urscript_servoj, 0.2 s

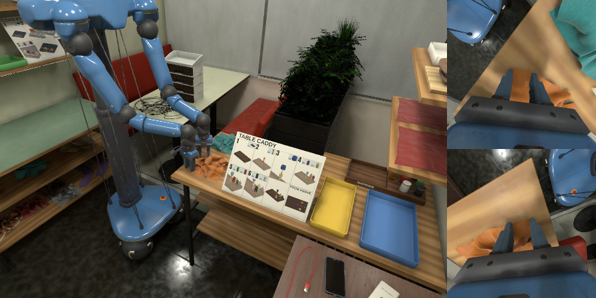R joints -20 20 65 0 -85 -56, 525 -53 16, 0 0 -100, -97 24 0, 36. L joints -16 18 68 0 -86 -41, 527 88 16, 0 0 -100, 84 54 0, 36. Torso joints 845. Base. Camera 1236 -959 915, -40 72 -56, 87 50 2
servoj([-0.3505, 0.3521, 1.1407, 0.0009, -1.4898, -0.9801]) # right
rq_move(159) # right
servoj([-0.2782, 0.3218, 1.1856, 0.0004, -1.5041, -0.7214]) # left
rq_move(157) # left
set_torso([0.845])
set_base([0.000, 0.000, 0.0000])

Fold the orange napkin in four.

servoj([-0.3513, 0.3546, 1.1250, 0.0010, -1.4772, -0.9795]) # right
servoj([-0.2776, 0.3246, 1.1715, 0.0005, -1.4932, -0.7223]) # left
set_base([0.000, 0.000, 0.0002])
